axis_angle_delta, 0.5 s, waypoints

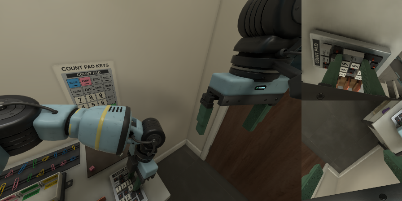R 385 -197 305, 0 0 -100, 0 100 0, 110. L 406 38 45, -18 32 -93, -87 -49 0, 34. Base. Camera 225 -8 472, 87 -8 -49, -9 -100 0

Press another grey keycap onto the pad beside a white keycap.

right position: 0.0 0.0 0.0
left position: 0.0 0.0 -0.1; gripper: 4.9
base: 0.0 0.0 0.0
